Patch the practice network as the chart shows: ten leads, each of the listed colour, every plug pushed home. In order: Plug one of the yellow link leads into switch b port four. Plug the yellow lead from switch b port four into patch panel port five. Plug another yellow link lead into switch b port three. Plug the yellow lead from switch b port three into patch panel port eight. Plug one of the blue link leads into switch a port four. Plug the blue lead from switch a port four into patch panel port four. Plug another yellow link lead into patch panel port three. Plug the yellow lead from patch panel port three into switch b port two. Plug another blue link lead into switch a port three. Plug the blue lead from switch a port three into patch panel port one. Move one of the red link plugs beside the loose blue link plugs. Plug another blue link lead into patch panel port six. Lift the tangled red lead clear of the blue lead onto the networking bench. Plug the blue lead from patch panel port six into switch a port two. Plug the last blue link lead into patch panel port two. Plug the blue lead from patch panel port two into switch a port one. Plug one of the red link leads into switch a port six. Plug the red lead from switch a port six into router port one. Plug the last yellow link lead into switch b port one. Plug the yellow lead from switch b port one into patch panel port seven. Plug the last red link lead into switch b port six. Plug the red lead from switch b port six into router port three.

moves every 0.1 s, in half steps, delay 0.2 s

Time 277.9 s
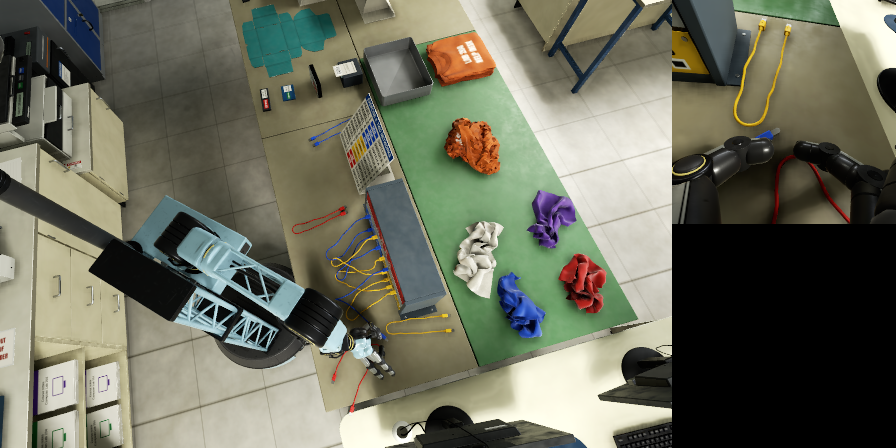C568 R526906285571570502515488402020t500477658i530625657m500520660r470624657e474742290

R489496519498540501500
R489496519498540501500
R491496518496542502500
R490498516496542502500
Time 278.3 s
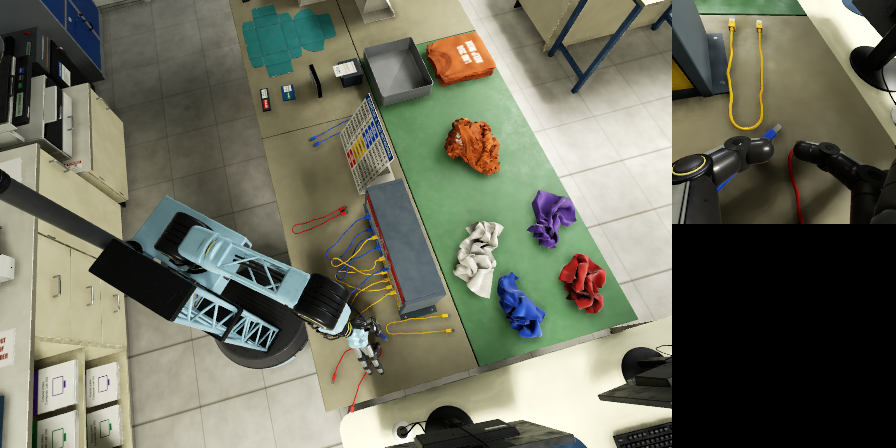C568 R524905288569570480484488402020t500477658i530625657m500520660r470624657e481741302

R491496518498540501500
R491496518497540499500
R491496518496540502500
R492496517496536502500
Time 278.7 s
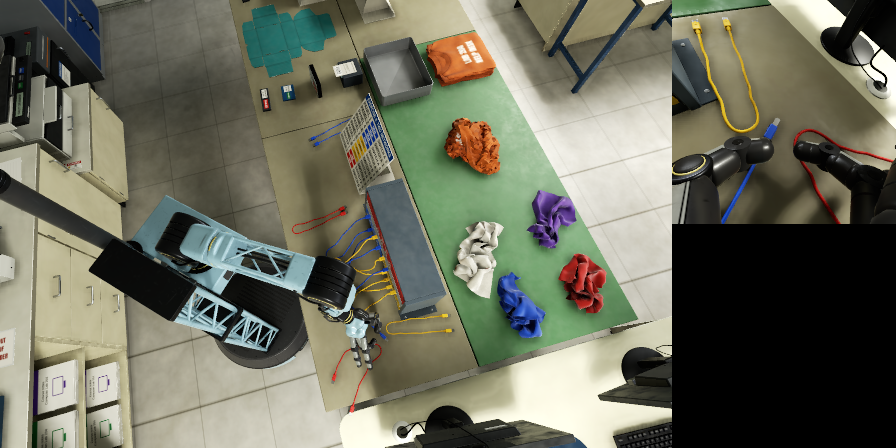C568 R521904291560570461457487411020t500477658i530625657m500520660r470624657e485740314

R493496514498528501500
R494498507498516501500
hold
R501500502500502500500
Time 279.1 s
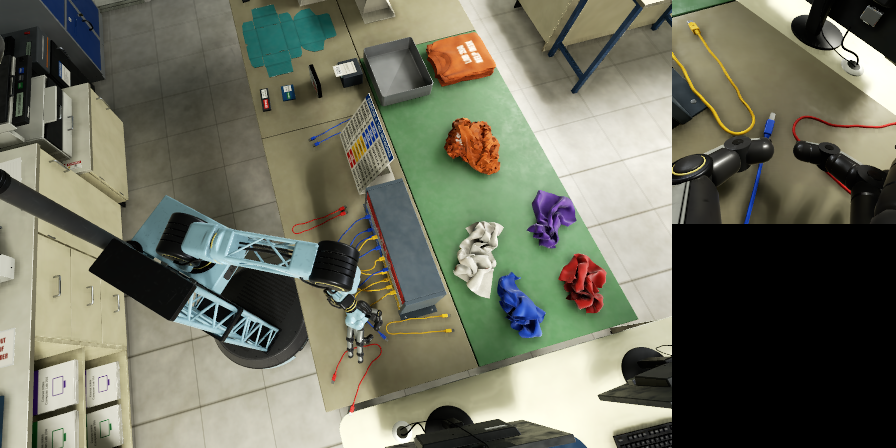C568 R519903294550570448439486422020t500477658i530625657m500520660r470624657e487740322

hold
hold
R520508500500498500500t500502500m500498500
R538518502500496500500t500501500m500499500
